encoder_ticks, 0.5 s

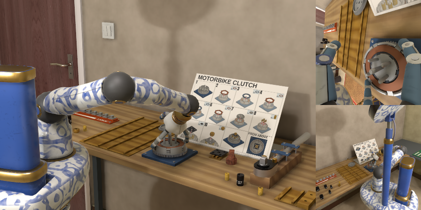R joints 118 67 70 101 -17 55 89, 356 -352 77, 58 45 -68, -53 -42 -74, 142, tips 0 -76 148, 71 38 146, -70 38 146. Torso joints 538. Base. Camera -1280 -765 693, 92 25 -28, 26 -96 0
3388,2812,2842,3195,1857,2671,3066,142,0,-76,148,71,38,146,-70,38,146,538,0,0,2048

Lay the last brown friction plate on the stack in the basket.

3388,2811,2843,3195,1856,2672,3068,142,0,-87,143,77,44,143,-76,44,143,537,0,0,2048
